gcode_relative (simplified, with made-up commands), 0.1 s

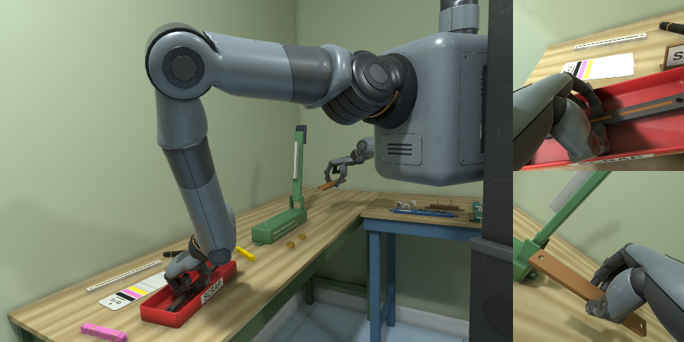R 784 -202 150, 30 18 -94, 80 48 35, 20, tips 16 26 124, 25 63 125, 6 62 124, -14 43 57. L 361 482 13, 22 -18 -96, -47 -88 6, 6, tips 17 -29 108, 25 -57 109, 6 -45 63, -14 -43 56. Camera -396 584 392, 93 -35 -13, -36 -93 -5

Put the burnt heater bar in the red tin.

T1 G91 G1 X0.0 Y-0.1 Z0.0 A0.0 B0.0 C0.0 S5.5
T2 G91 G1 X0.1 Y0.0 Z0.0 A0.0 B0.0 C0.0 S0.0
T2 M100 (thumb) 0.1 1.7 0.6
T2 M100 (index) 0.9 -4.4 2.9
